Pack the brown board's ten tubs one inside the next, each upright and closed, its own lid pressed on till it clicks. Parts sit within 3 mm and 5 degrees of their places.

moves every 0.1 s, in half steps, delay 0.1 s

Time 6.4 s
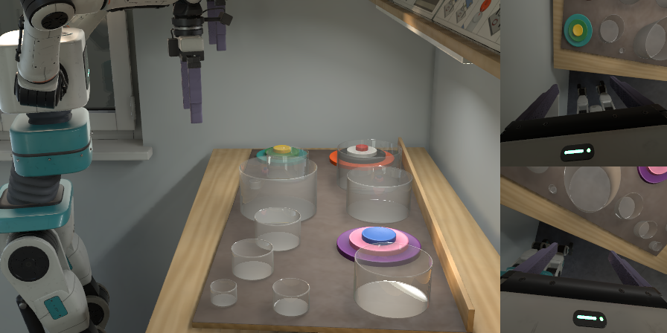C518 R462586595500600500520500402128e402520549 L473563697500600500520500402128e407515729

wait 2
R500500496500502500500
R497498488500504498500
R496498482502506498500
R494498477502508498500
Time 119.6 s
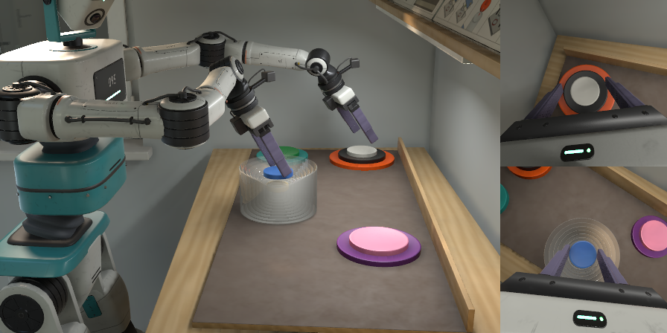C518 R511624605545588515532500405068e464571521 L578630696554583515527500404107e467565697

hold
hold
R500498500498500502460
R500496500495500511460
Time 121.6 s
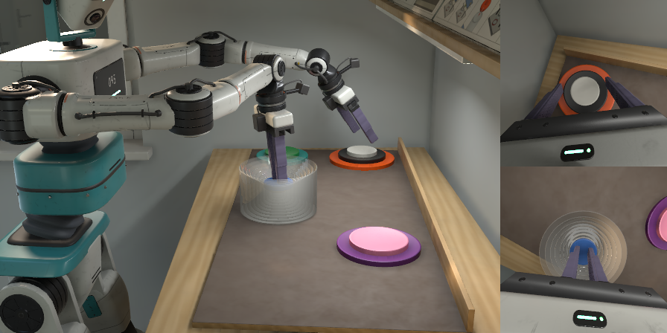C518 R511630604509600503532500405020e466570539 L578630696554583515527500404107e467565697

R500516498
R500522498
R500526496
R500526496
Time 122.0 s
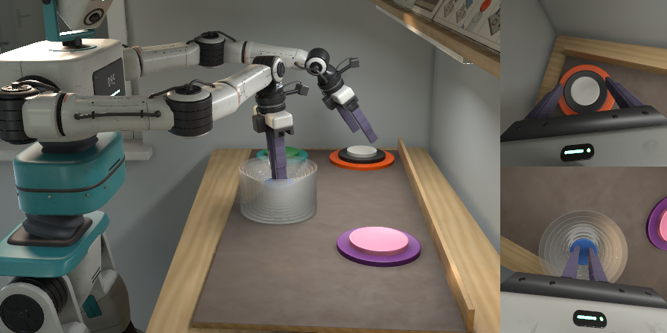C518 R511630604510599504532500405020e466571538 L577629696554583515527500404107e467565697

R500522498
R500516498
R502510498
R502504500
R502500500
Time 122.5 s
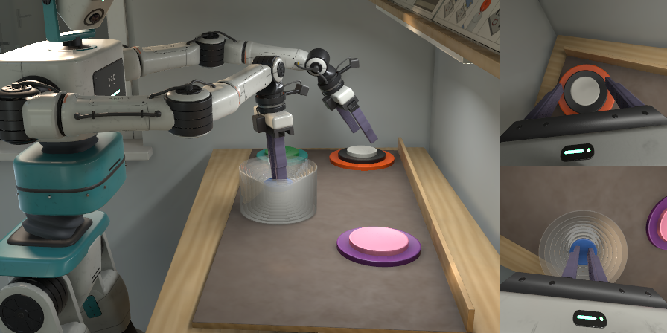C518 R511630604509599503532500405020e466570538 L578630696554583515527500404107e467565697

hold
hold
R500488500 L500524500
R500472500 L500548500
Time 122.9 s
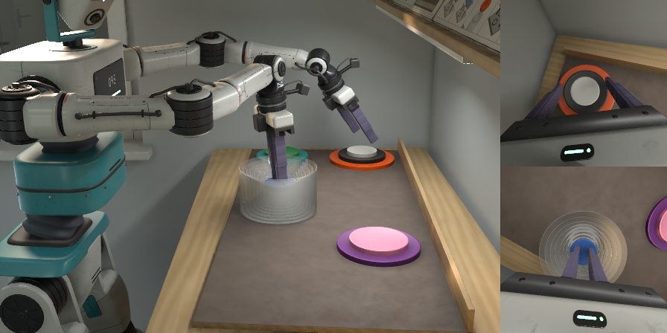C518 R511630604509600503532500405020e466570539 L578630696554583515527500404107e467565697

R502458500e501488506 L500548502
R498452498e498482498 L500532502500500500473
R488446479500504498500e500472476 L500518500
R478442456500508498500e499474452
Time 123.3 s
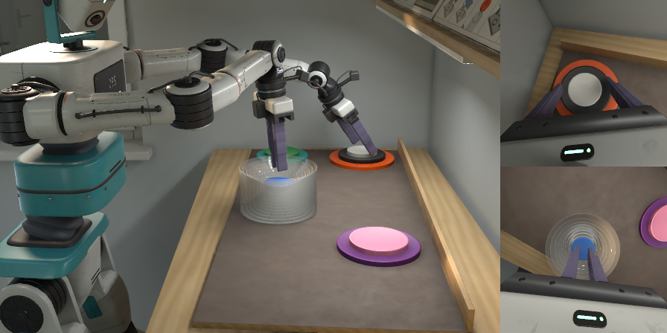C518 R510620604510599503532500405020e465567539 L578639697553583515527500404107e468570696

R465456433502510498500
R458474420502512496500 L500500498
R455484412500514496500e482490403
R453486412500516496500e472476402
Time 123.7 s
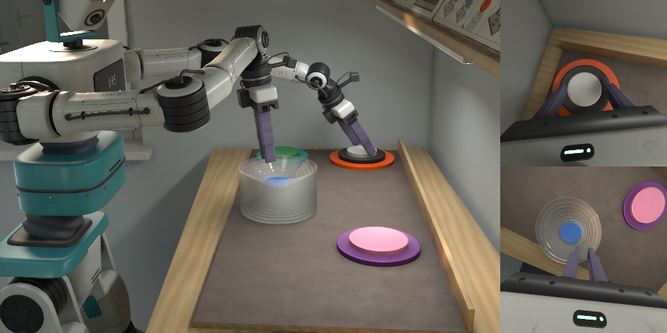C518 R503612588514599503524500403020e464564523 L578639696554583515527500404086e468570696

R451490410500514498500
R451492410500514498500 L500500500500500500492
R453494410500514498500
R453496410500514498500 L500496498
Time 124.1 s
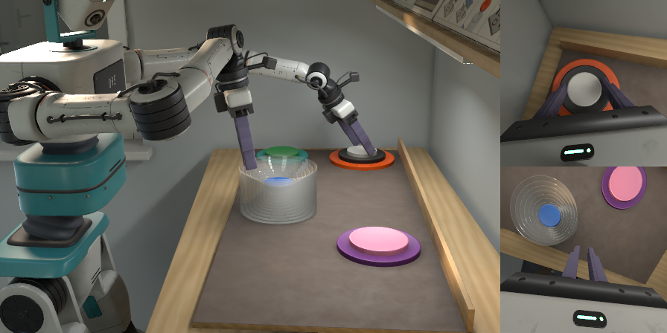C518 R492609569518598502513500401020e457561501 L578639696554583515527500404086e468570696

R453500410500516498500 L495478492
R453502410500516498500 L486460483500502498500
R451504410500514496500 L470454463500508500500
R451506412500514496500 L456454440500512500500
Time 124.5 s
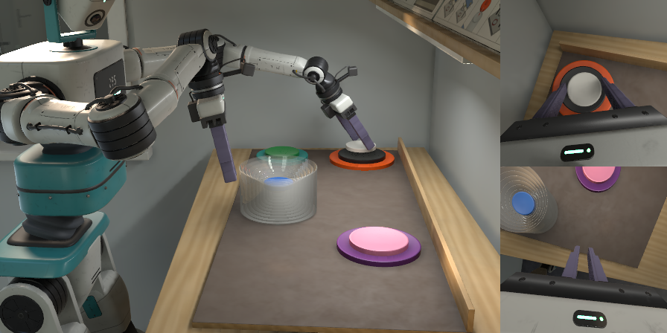C518 R482609549521598500501500400020e445562483 L576634694554583514526500403086e467567698

R453510414500514498500 L449456427500514500500
R458510420500512498500 L444460423500514502500
R465510435498510498500 L444462421500514502500
R475506454498508498500 L444462421500516502500
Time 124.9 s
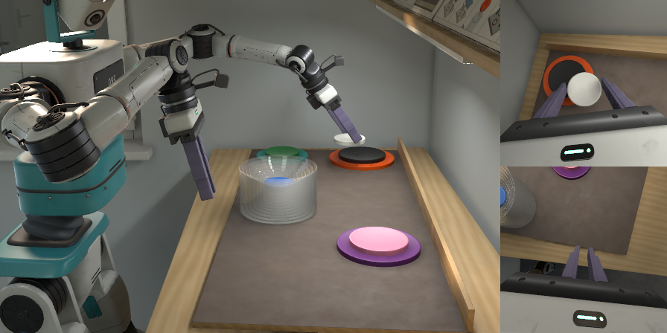C518 R472611531524597498492500400020e426566468 L564624677556583509515500401086e461561705

R488504475 L444466421498516502500e485476512
L444468421498516500500
L444468419500516500500
L442470419500516502500
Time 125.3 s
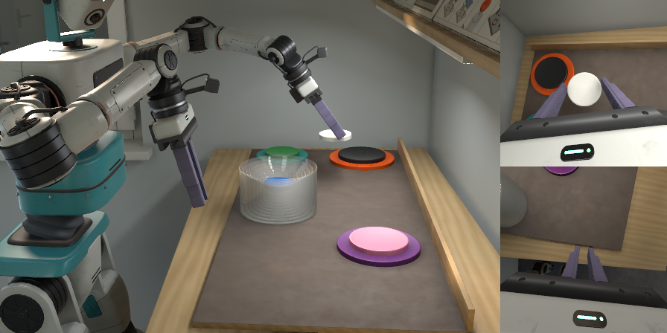C518 R470611526525597497489500401020e418566464 L552616660557582502503500400086e457556708

L442470417498516502500
L442472417500516502500
L442476417500516502500e508476483
L441482415500516500500
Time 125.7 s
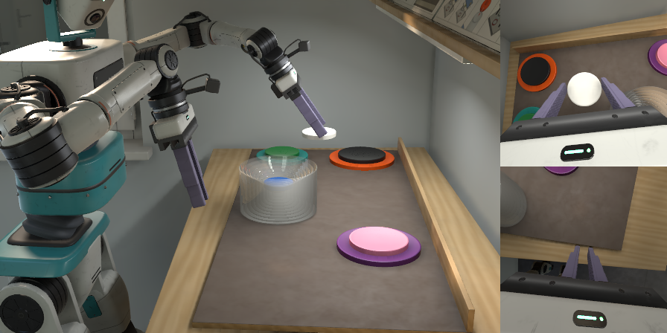C518 R470611526525597497489500401020e419566464 L539609641556583495491500400086e458553707

L441492415500516500500
L439500416498516502500
L439504416498518502500
L439506416500518500500
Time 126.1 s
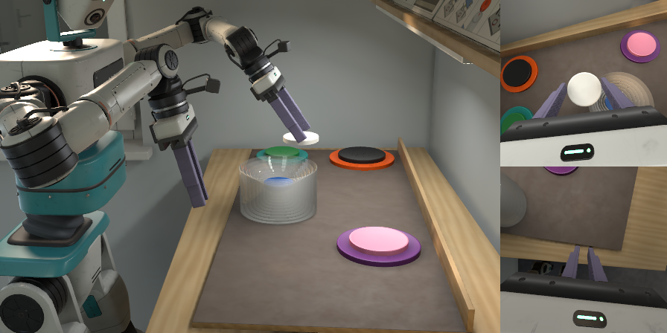C518 R470611526525597497489500401020e419566464 L525608623555583488479500402086e461549701

L442510419500516500500e522486460
L446516425500514500500e522488458
L463528447498510500500e519502468
L479536472498506502500
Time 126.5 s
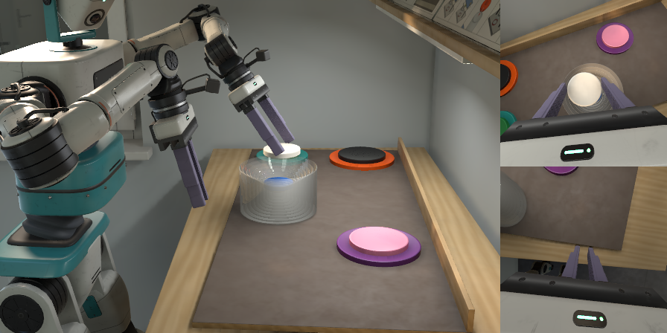C518 R470612526525597497489500401020e419566464 L513611606554583483468501405086e466546692

L491526489
L498508498500502500500
L500500500
hold
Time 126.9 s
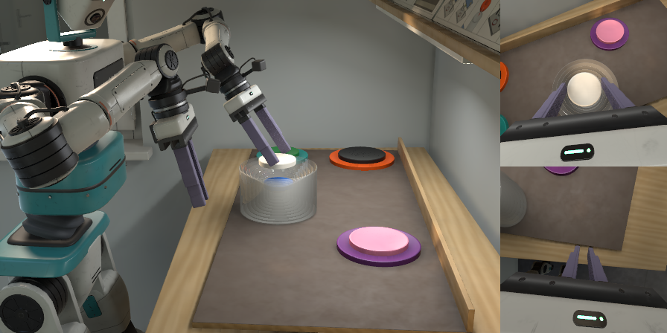C518 R470611526525597497489500401020e419566464 L511615603553583481466500406086e468548690

L502504500
L502524500
L502544502
L500542502
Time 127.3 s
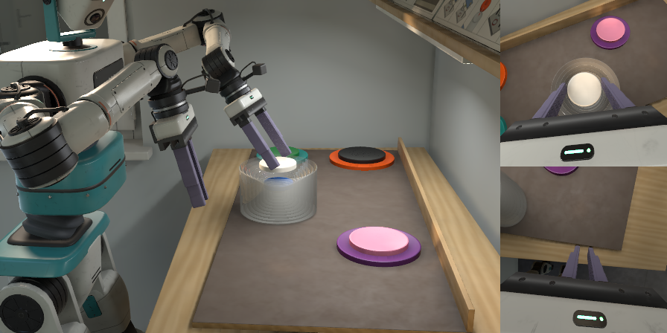C518 R470611526525597497489500401020e419566464 L512619603553583481466500406086e468549690

L500530500500500500510
L500516500500500500508
hold
hold
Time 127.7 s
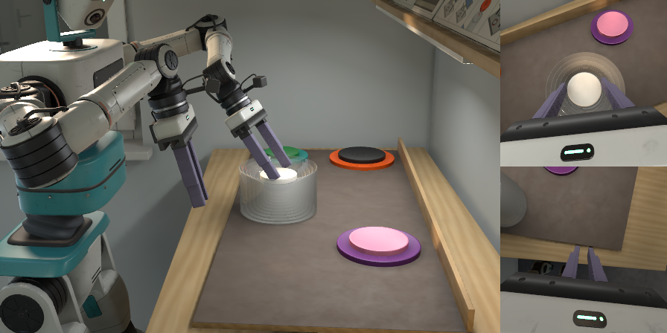C518 R470611526525597497489500401020e419566464 L512624603553583481466500406095e470553690

L498498500500500502460
L498496500505500512460
L498494502508500523460
L498496500511500529473
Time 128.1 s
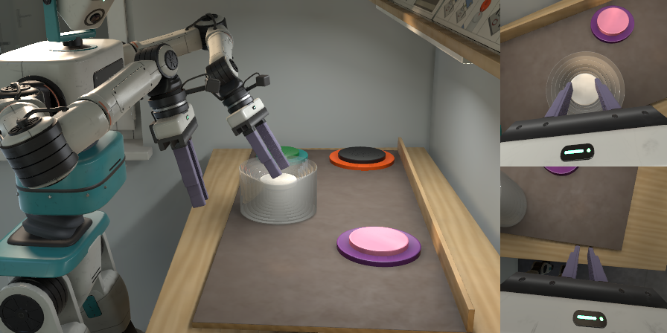C518 R470611526525597497489500401020e419566464 L511624604547586483466500406046e470552689

L496500500511500529500
L494504501511500529500
L494504503511500529500
L496504502511500529500
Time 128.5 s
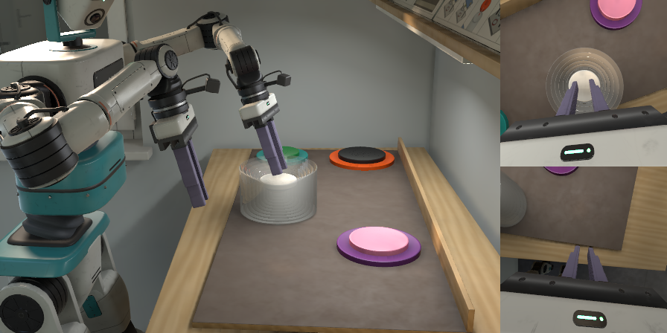C518 R470611526525597497489500401020e419566464 L511624604527596490466500406029e472550683

L496504502511500529500
L496502500511500527500
L496504500509500525500
L498514500506500516500
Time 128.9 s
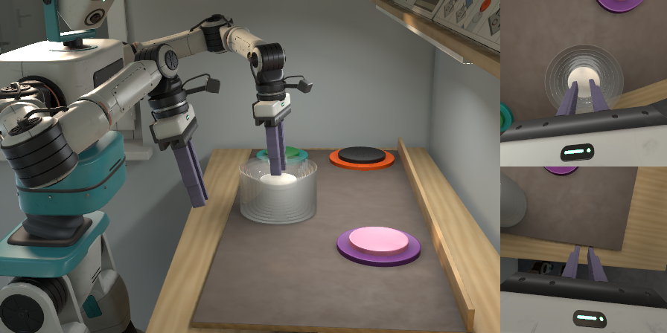C518 R470611526525597497489500401020e419566464 L510624604505600498466500406029e475552675

L500522500
L500520502
L500514500500500500500
L500508500
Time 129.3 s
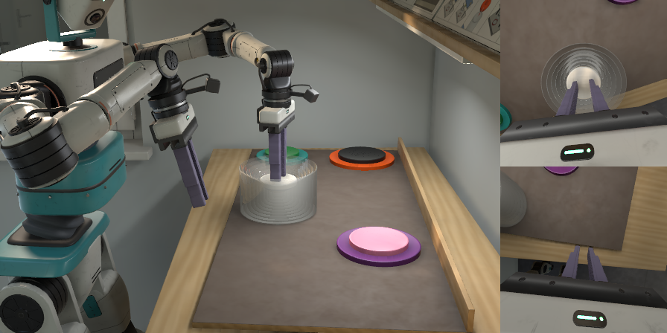C518 R470611526525597497489500401020e419566464 L509628604500600500466500406029e476554672

hold
hold
L500510500e500498498
L498518502
L498524502
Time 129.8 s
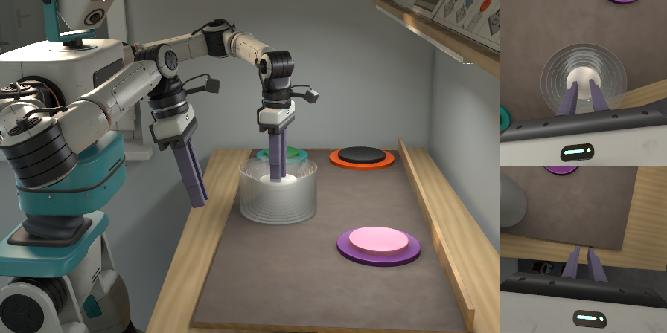C518 R469612526525597497489500401020e419566464 L509629604500600500466500406029e476554671

L498528502
hold
hold
L498518502
L500510502
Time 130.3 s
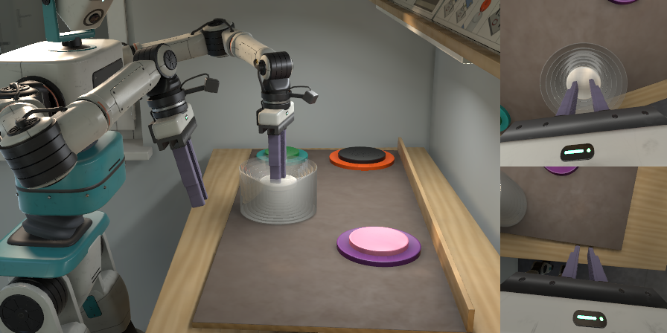C518 R469611526525597497489500401020e419566464 L509629604501600500466500406029e476554672

L500506502
L500502500
hold
hold
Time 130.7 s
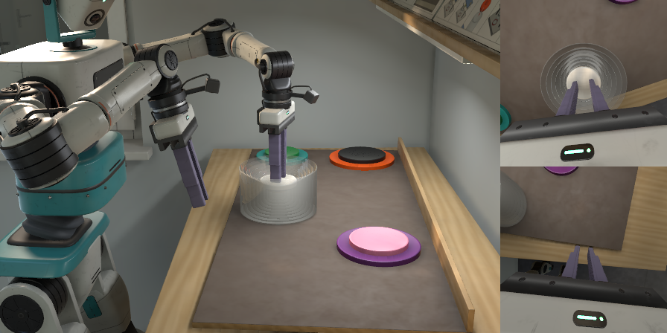C518 R470612526525597497489500401020e419566464 L509629604500600500466500406029e476554671

L500488500
L500472502
L500458502
L501450508500498498500
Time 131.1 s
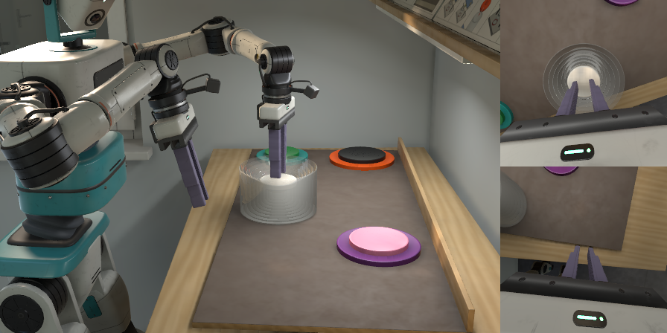C518 R470611526525597497489500401020e419566464 L509625604500600500466500406029e476553671

L505448534500492496500
L508452565499488494500
L509464590499486492500e467480578
L510478603499484490540e462488584
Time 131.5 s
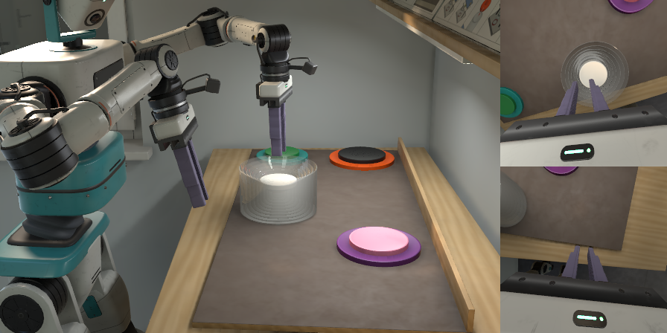C518 R470611526525597497489500401020e419566464 L511614614504600499472501404029e473548678

L510486605501482490540e458496583
L510488605501482490540
R500500500 L512490605501482490540
L513496607501482490540
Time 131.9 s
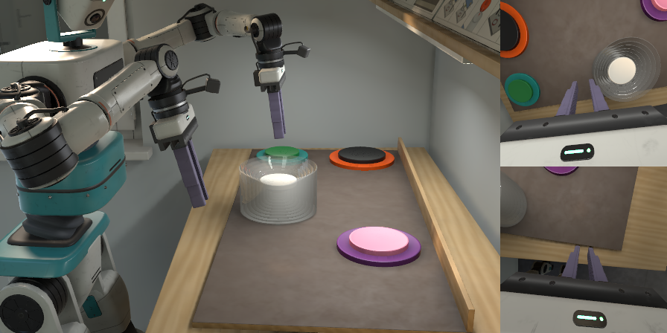C518 R470612526525597497489500401020e419566464 L513610638512599500485502401034e463547697

L511504607501482492540
L511514607501482492540
L510522603501482490540e445524556
L510528602499482490540e445524550
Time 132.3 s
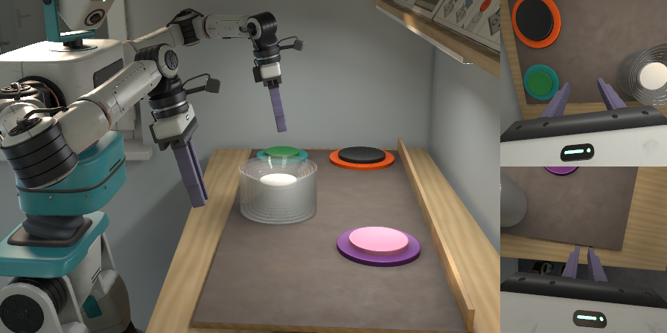C518 R470611526525597497489500401020e419566464 L515612662519598502499502400069e452552712

L512530601499484490540
L512534603501484490530
L510536602501482490500
L510536600501482490500
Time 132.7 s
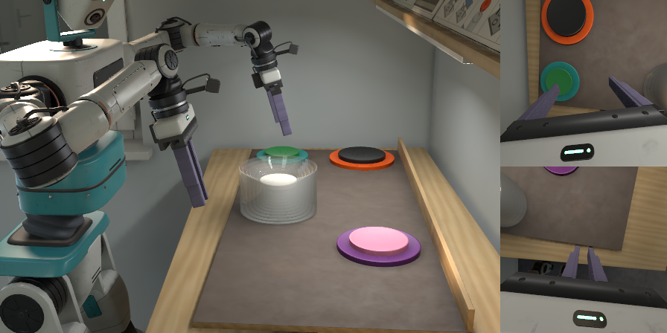C518 R470611526525597497489500401020e419566464 L518619684526596505512501401124e439558722

L509540596501484490500
L509544588501486492500
L506544562501490494500
L503542532500494496500
